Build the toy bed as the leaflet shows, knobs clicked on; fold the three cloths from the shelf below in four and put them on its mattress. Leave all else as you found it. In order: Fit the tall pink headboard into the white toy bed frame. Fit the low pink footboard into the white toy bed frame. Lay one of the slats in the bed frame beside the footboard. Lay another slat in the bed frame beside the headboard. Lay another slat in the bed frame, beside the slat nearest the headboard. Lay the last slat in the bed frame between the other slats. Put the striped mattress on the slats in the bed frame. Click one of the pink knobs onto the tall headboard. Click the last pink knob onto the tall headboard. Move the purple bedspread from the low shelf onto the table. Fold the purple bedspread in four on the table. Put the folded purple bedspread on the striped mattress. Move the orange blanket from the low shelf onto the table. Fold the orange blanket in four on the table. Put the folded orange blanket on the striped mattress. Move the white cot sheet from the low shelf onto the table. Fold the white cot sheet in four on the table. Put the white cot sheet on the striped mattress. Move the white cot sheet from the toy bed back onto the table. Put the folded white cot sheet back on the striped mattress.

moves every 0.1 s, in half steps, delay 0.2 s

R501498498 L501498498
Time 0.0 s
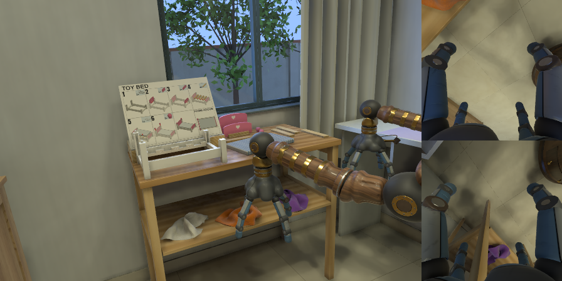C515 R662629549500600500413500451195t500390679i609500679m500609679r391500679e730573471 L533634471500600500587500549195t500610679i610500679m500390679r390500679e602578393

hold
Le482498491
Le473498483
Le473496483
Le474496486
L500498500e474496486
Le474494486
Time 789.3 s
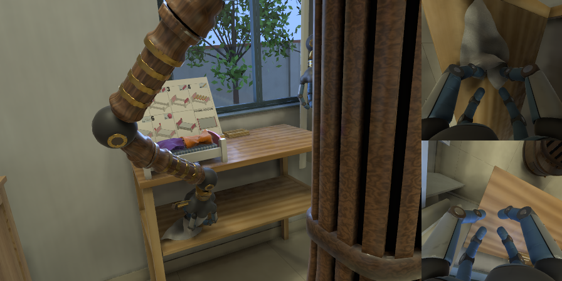C515 R617556590500600500400500501044t500468679i532500679m500532679r469500679e696454527 L469656524479584551412461527056t500538679i538500679m500462679r462500679e434531426

hold
hold
hold
L498500499
L498502499500498500500
L498502499500496500500
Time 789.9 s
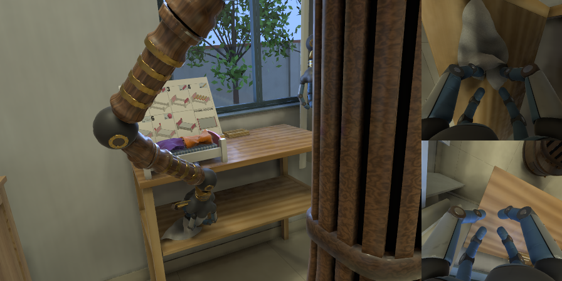C515 R617556589500600500400500501044t500468679i532500679m500532679r469500679e696454527 L469656525479583552412461527056t500538679i538500679m500462679r462500679e434532426

L498504499
L498504499502496501500
L500506500502494501500
L501506498500494500500
L498506499500496500500
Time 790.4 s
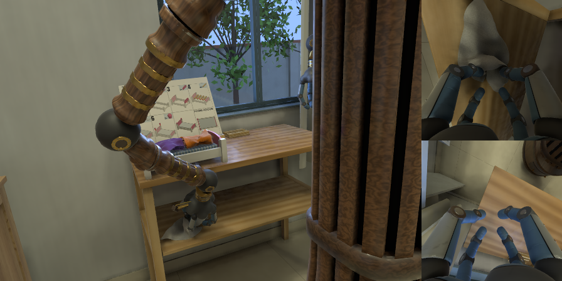C515 R617556589500600500400500501044t500468679i532500679m500532679r469500679e696454527 L468657525477583551412460524056t500538679i538500679m500462679r462500679e436533425

L496506500502494501500
L498506499502494501500
L498506499502496501500
L498506499500496500500
L498504499500494500500
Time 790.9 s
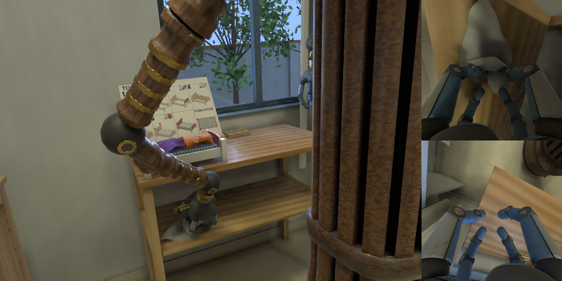C515 R617556589500600500400500501044t500468679i532500679m500532679r469500679e696454527 L468660526474582550410460519056t500538679i538500679m500462679r462500679e439536425

L498502499
L498502499502498501500
L498502499
L501502498501498498500
L501500498
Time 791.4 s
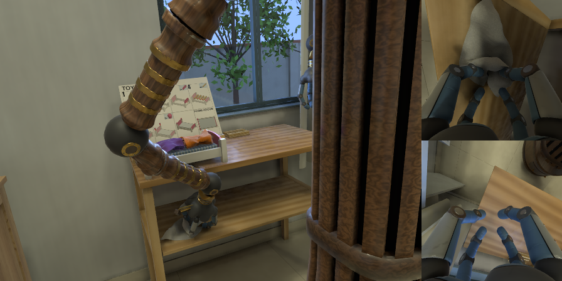C515 R617556590500600500400500501044t500468679i532500679m500532679r469500679e696454527 L468661526472582550410459516056t500538679i538500679m500462679r462500679e440537425

L499498497500500500500
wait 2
L500500500
hold
L500502500
L497502501
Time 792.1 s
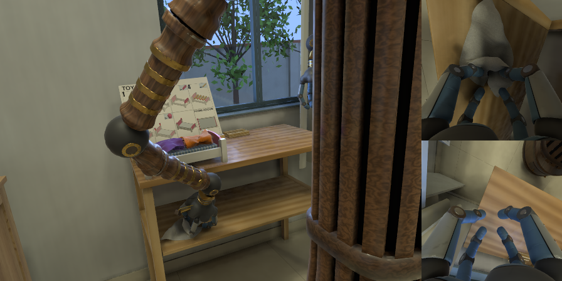C515 R617556589500600500400500501044t500468679i532500679m500532679r469500679e696454527 L468661526472582550410460515056t500538679i538500679m500462679r462500679e441537425

hold
L498500499
L500502500
hold
L498500499
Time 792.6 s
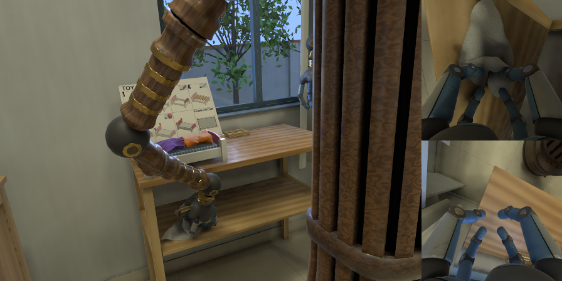C515 R617556589500600500400500501044t500468679i532500679m500532679r469500679e696454527 L467662526472582550410460515056t500538679i538500679m500462679r462500679e441538425

L498502499
hold
hold
L499502502
hold
hold
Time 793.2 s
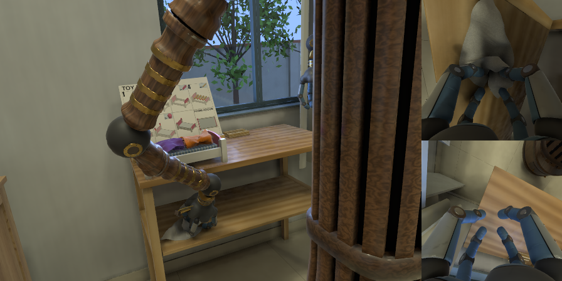C515 R617556589500600500400500501044t500468679i532500679m500532679r469500679e696454527 L467662526472582550410460515056t500538679i537501679m500463679r462500679e441538425

L498500499i502499501
Li502498501
Lt500497500i499499501m500502501r503500500
L499502497t500495500i496499501m500504501r505500500
L501504498t500495500i496500500m500505500r505500500
L502506497t500495500i495500500m501506500r505500500
Lt500495500i496500500m501505500r505500500
L500504496t500495500i496499501m501505500r506500500
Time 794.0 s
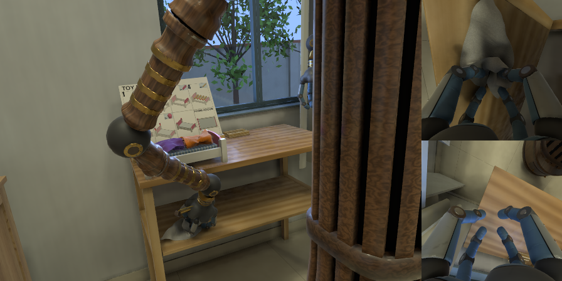C515 R617556589500600500400500501044t500468679i532500679m500532679r469500679e696454527 L467662526472582549410460515047t500534679i533500679m499467679r466500679e442538426

L500504496t500495500i496499501m501505500r506500500
Lt500495500i496499501m501504501r506500500
L502504497t500495500i496499501m501504501r506500500
L502504497t500495500i496499500m501505500r506500499
L500504496t500495500i496498500m501505500r506500499
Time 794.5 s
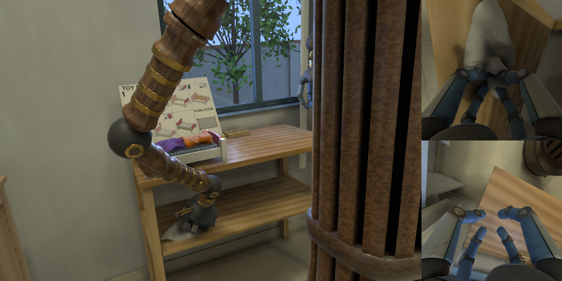C515 R617556589500600500400500501044t500468679i532500679m500532679r469500679e696454527 L468663526472582550410460515030t500526679i524501679m499476679r474500679e442539425

L499506497t500495500i496498500m501505500r506500500
L500504496t500495500i496499501m501504500
L500504496t500494500i497499501m501504501r505500500
L500504496t500494500i497499501m501504501r506500500
L500504496t500494500i496499501m501504501r506500500
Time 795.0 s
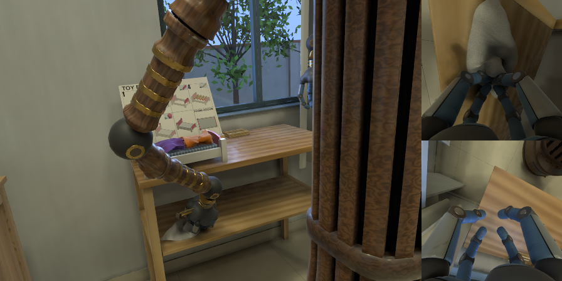C515 R617556589500600500400500501044t500468679i532500679m500532679r469500679e696454527 L468664525472582550410460515014t500518679i516501678m499484678r482500679e443539425

L500506496t500493499i496498501m502505500r507500499
L500508496t500495498i495498500m502506499r508500498
L500508496t500497498i498497500m502503500r510501500
Li499497499m503501499r511501499
L499506497t500494498i497497499m503503499r512500497
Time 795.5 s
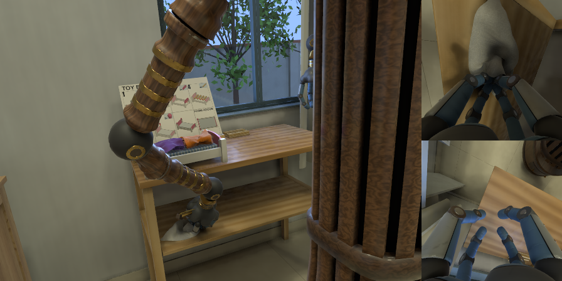C515 R618556589500600500400500501044t500468679i532500679m500532679r469500679e696454528 L469665524471582550410459515006t500514681i512503680m497489680r486499681e443539424

Lt500487493i486496493m503514492r519499487
Lt500479488i476497485m503524485r530499478
Lt500474483i469497478m504532477r538500471
Lt500475484r538500473
hold
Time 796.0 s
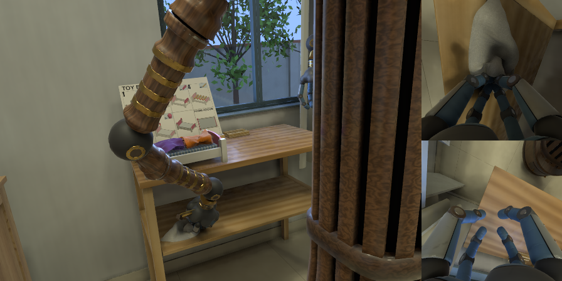C515 R617556589500600500400500501044t500468679i532500679m500532679r469500679e696454528 L469665524471582550410459515004t500514681i510503679m496490680r488500684e443540424

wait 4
L501500498
L502496497
L502488494
L500482493t500478487i473497482m504529481r534500477
L500478493t500484491i481497488m504520488r526500484
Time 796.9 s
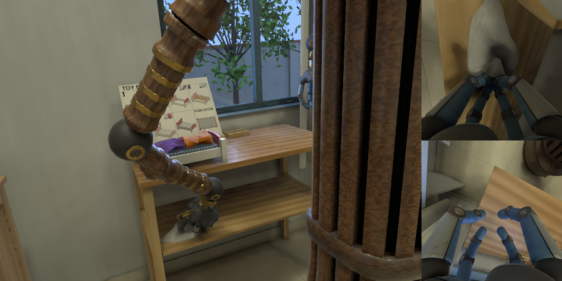C515 R617556590500600500400500501044t500468679i532500679m500532679r469500679e696454528 L469665524471582550410459515003t500513680i510503679m496490679r488500683e443539424

L502476489t500487493i485497492m504517491r522500488
L504478486i485497491r522500487
L505478484
L505478484
L505480484
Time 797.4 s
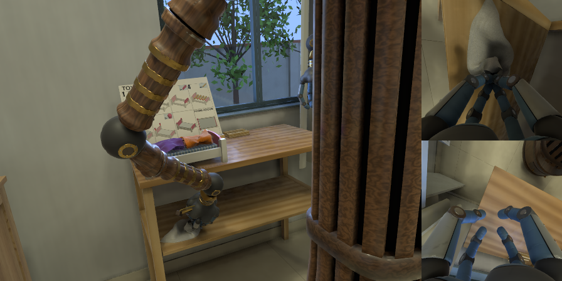C515 R617556589500600500400500501044t500468679i532500679m500532679r469500679e696454527 L470659521472582550410460515004t500513680i510503680m496489680r487500683e439537422

L504482486
L503484488
L502490489
L502492494
hold
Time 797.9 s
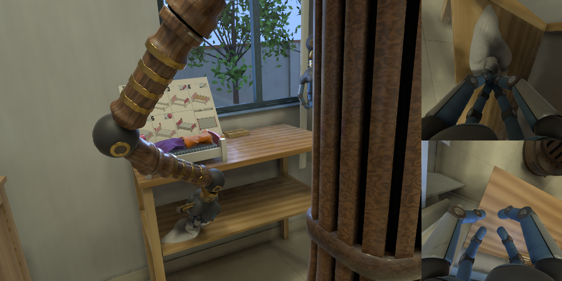C515 R617556589500600500400500501044t500468679i532500679m500532679r469500679e696454527 L471654518472582550410460515004t500513680i510503680m497489680r487499683e436535419

L499498497
hold
hold
hold
hold
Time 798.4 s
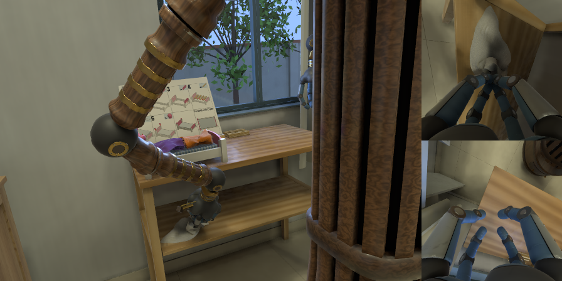C515 R617556590500600500400500501044t500468679i532500679m500532679r469500679e696454527 L471653517472582550410460515004t500513680i510503680m497489681r487499683e435535418

hold
hold
hold
hold
hold
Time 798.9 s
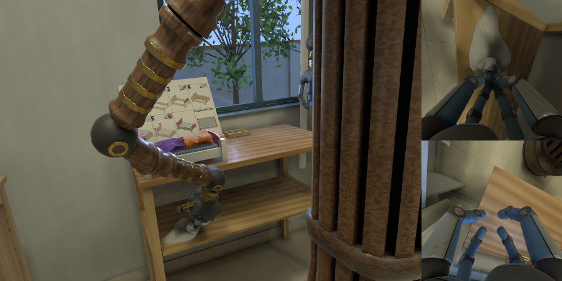C515 R617556589500600500400500501044t500468679i532500679m500532679r469500679e696454527 L471653517472582550410460515004t500513680i510503680m497489681r487499683e435535418

hold
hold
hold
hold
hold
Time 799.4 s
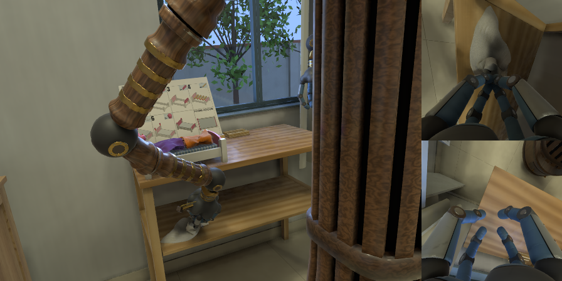C515 R617556589500600500400500501044t500468679i532500679m500532679r469500679e696454527 L471653517472582550410460515004t500512680i511503680m497489681r487499683e435535418

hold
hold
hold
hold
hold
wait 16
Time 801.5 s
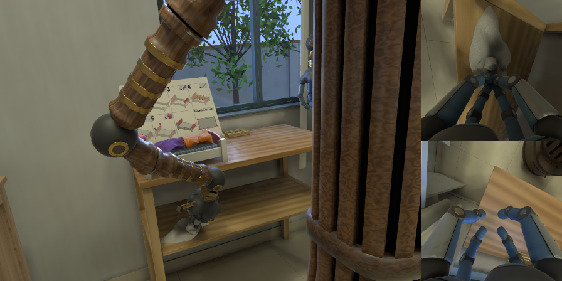C515 R617556589500600500400500501044t500468679i532500679m500532679r469500679e696454527 L471653517472582550410460515004t500512680i511503680m497489681r487499683e435535418

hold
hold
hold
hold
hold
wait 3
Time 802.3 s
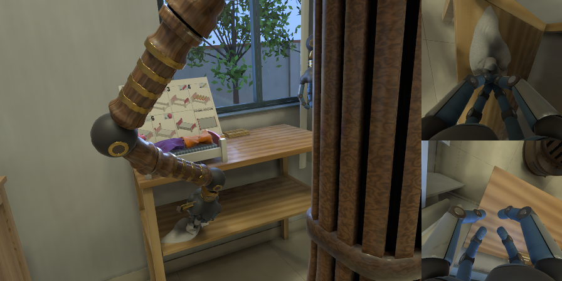C515 R617556589500600500400500501044t500468679i532500679m500532679r469500679e696454527 L471653517472582550410460515004t500512680i511503680m497489681r487499683e435535418

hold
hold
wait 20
L500496496
L504492490498500499500
L508486488
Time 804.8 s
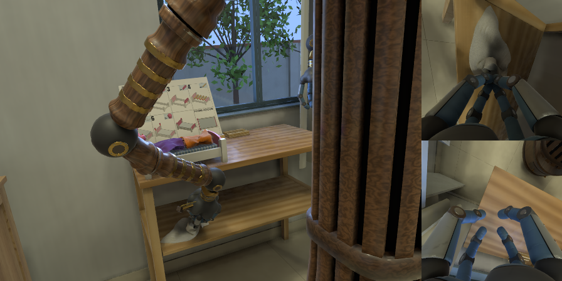C515 R617556589500600500400500501044t500468679i532500679m500532679r469500679e696454527 L471653517472582550410460515004t500512680i511503680m497489680r487499683e435535418

L510484485497500498500
L513480480497500498500
L515476476495500497500
L515476476495500497500t500486492i482497489m503519488r524501486
L512476477495500497500t500484491i479497487m503522486r527501484
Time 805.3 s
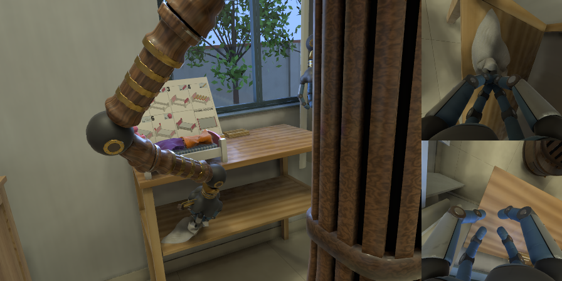C515 R617556589500600500400500501044t500468679i532500679m500532679r469500679e696454527 L474649513473583548409461516004t500512680i511503680m497489680r487499683e433533417

L513480480t500482489i476497485m503525484r530501481
L511482483497500498500t500480488i474497483m503528482r532501479
L509486487t500482489i476497484m503526483r530501480
L505492489498500499500t500487493i484497491m503517490r522501487
L503496495
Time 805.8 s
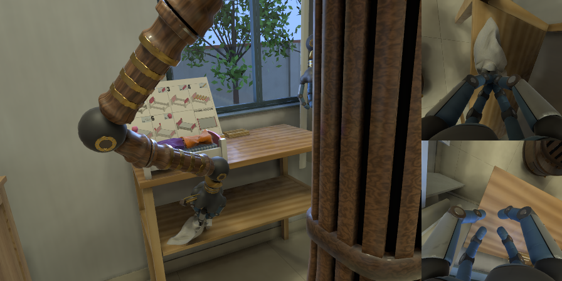C515 R617556589500600500400500501044t500468679i532500679m500532679r469500679e696454527 L478644508475586544408464518003t500512680i510503680m497489680r488499683e430530415

hold
hold
hold
L499498497
hold
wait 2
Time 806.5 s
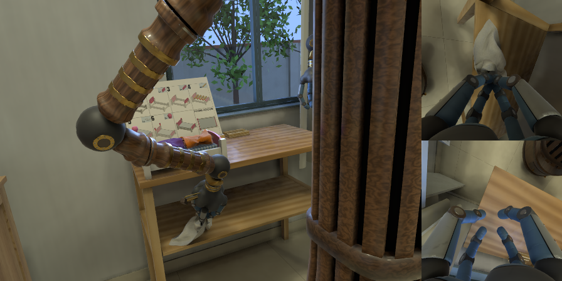C515 R617556589500600500400500501044t500468679i532500679m500532679r469500679e696454528 L479642506475587544408465518004t500512680i511503680m497489680r487499683e429529415

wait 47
L504492490497500498500
L509484482493500496500
L514474474493500493500
L522466466489498491500
L524458458486498489500t500486492i482497489m503519488r524501486
L528450452483498486500t500484491i479497487m503522487r527501484e478474490
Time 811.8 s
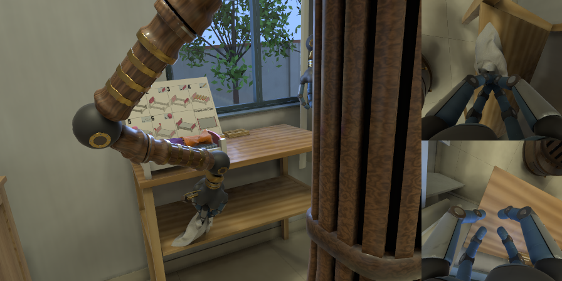C515 R617556590500600500400500501044t500468679i532500679m500532679r469500679e696454527 L480640504477588541407467519003t500512680i511503680m497489680r487499683e427527414

L531446451482498484500t500482489i476497484m503525484r530501481
L531444456482498484500t500480488i474497483m503528482r532501479
L530440460483496486500t500479486i471497480m503530479r535501476
L530436467483492489500t500477485i469497478m503533477r538501474
L530432472482490491500
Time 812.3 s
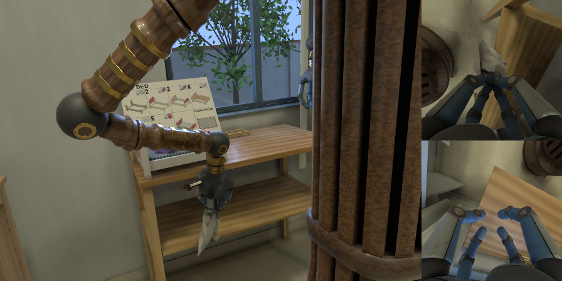C515 R617556589500600500400500501044t500468679i532500679m500532679r469500679e696454528 L489626490489596526404483521003t500512680i511503680m497489680r488499683e421520412

L528430478481490493500e499494513
L530428483481488493500
L531426489484488492500
L532426494487486494500
L532428499490484496500
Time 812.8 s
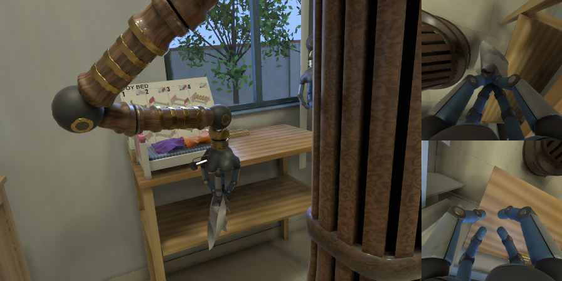C515 R617556589500600500400500501044t500468679i532500679m500532679r469500679e696454528 L497607483496599510401495514003t500512680i511503680m497489680r488499683e419517414

L533428504493484496500
L533428507497484498500
L536428511498482499500
L536428514498480499500e519502560
L534428514497482501500e505472581
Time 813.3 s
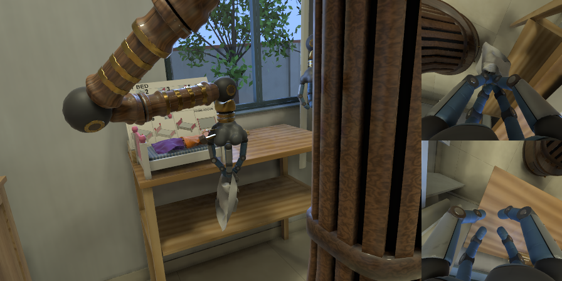C515 R617556589500600500400500501044t500468679i532500679m500532679r469500679e696454528 L506587483499600503400499500003t500512680i510503680m497489680r488499683e422519421

L534428514497482501500e497446593
L535428515498482499500e495430597
L535428515499482497500e497422593
L532428516498482499500e499416590
L531428518498480499500e507416583
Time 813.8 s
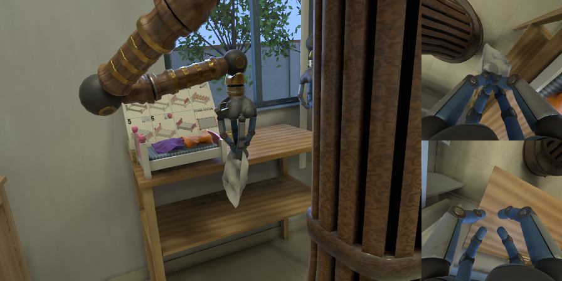C515 R617556590500600500400500501044t500468679i532500679m500532679r469500679e696454528 L515570486499600501401499484003t500512680i510503680m497489680r488499683e424510442

L533428519499478497500e513424572
L532430520499478497500e515424566
L531430522498478499500e521436561
L530428524498478499500e522434555
L531428522499478497500e518420550
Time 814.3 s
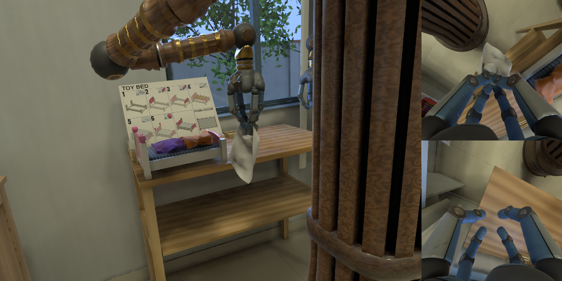C515 R617556589500600500400500501044t500468679i532500679m500532679r469500679e696454527 L525548492499600500407500463003t500512680i510503680m497489680r488499682e426487464

L529428521501478498500e524436544
L528430523500478500500e527458539
L528430523500478500500e527464536
L529434526500478500500e530452536
L527438529500478500500i469497478e526424531
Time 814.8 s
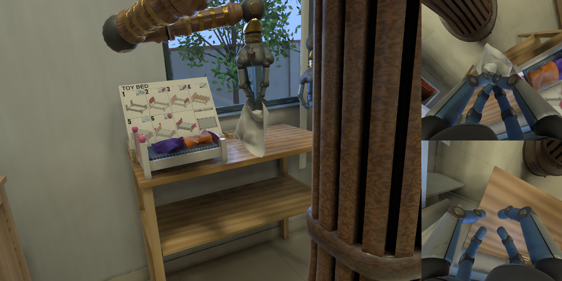C515 R617556589500600500400500501044t500468679i532500679m500532679r469500679e696454527 L534528499500600500417500444003t500512680i510503680m497489680r488499682e433470478

L523444538501478498500e523426524
L519454545501482498500e522456521
L514464556498484499500e526480519
L510472566500486500500t500482489i476497484m503526483r530501481e525486521
Re496498507 L509480572501486498500t500488493i484497491m503518490r521501488e526488519
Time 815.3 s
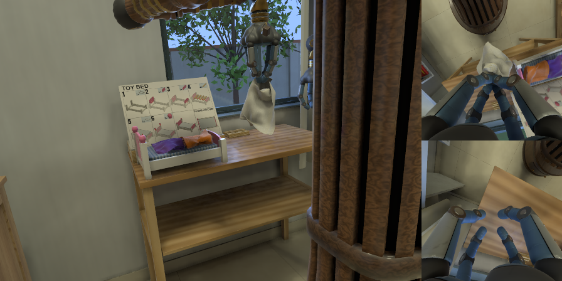C515 R617556589500600500400500501044t500468679i532500679m500532679r469500679e696454527 L541512509500600500430500429003t500512680i510503680m497489680r488499682e441454486

L508484574503486499500t500486492i481497489m503521488r525501486
L506484575503486499500t500483490i478497486m503524485r528501483
L508480576503486499500t500481489i475497484m503527483r531501481
L506484575502486501500t500479487i472497481m503529480r533501477
L506484575502486501500t500477486i470497479m502532478r536501475e540484523
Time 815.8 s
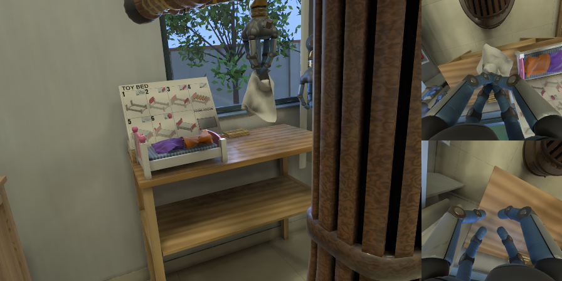C515 R617556590500600500400500501044t500468679i532500679m500532679r469500679e696453528 L544506530500600499441499419004t500512680i511503680m497489681r488499683e448450492

L506484575503486499500t500477485i468497478m502533477r537501474
L506484573503488499500
L504486564504490500500
L504490553504490500500
L502492537502492501500
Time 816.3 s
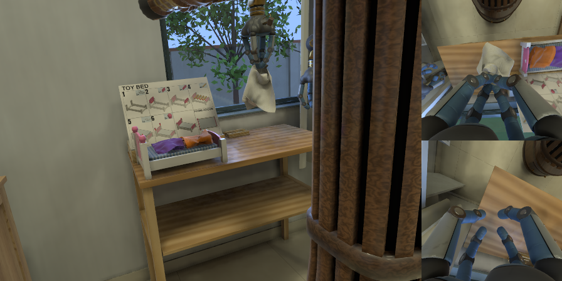C515 R617556590500600500400500501044t500468679i532500679m500532679r469500679e696453528 L547502551500600498452499412003t500512680i510503680m497489680r488499682e459447498

L501494524502494501500e521490508
L500496512t500479487i472497481m503530480r534501477
Lt500485492i480497488m503522487r525501485
Lt500488493i484497491m502518490r521501488
hold
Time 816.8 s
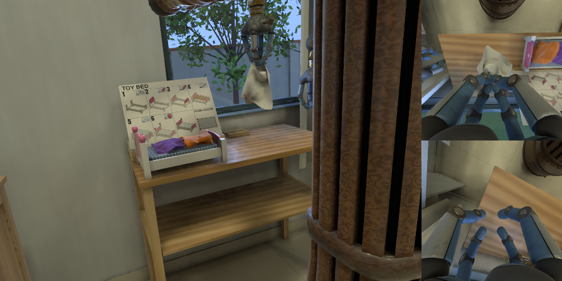C515 R617556590500600500400500501044t500468679i532500679m500532679r469500679e696453528 L548500562500600499458499409003t500512680i510503680m498489680r488499682e465444500

hold
hold
hold
hold
hold
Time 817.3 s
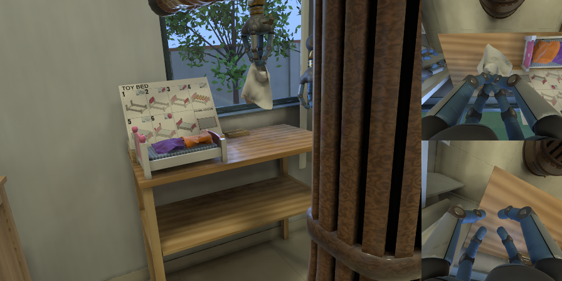C515 R617556590500600500400500501044t500468679i532500679m500532679r469500679e696453528 L548500562500600500458500409004t500512680i511503680m498489681r488499683e465444500

hold
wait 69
L502504501
L505512503
L508520505
L512524510
